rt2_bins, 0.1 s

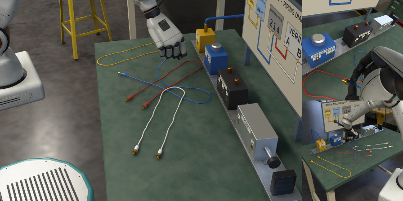R 708 -164 945, 20 20 -96, 19 -97 -17, 0, tips 25 52 154, 27 79 156, 9 64 89, -14 61 79, -31 59 72. Base. Camera 31 -1468 1778, 32 75 -58, 91 -42 -4

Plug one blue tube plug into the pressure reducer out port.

0 134 121 121 121 126 105 255 128 128 128 128 128 128 128 128 128 128 128 128 128 128 128 128 128 128
